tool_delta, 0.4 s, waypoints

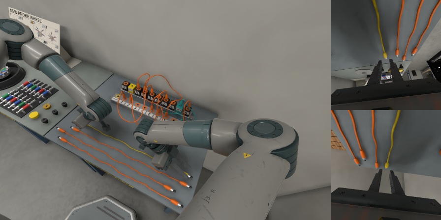R 136 635 172, 64 71 -31, 43 0 90, 27. L -374 635 412, -64 71 30, -43 0 -90, 27. Base. Camera 682, 6 79 61, 100 -8 0

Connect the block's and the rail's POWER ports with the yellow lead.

R519500523499501500500 L520500522 B500500500
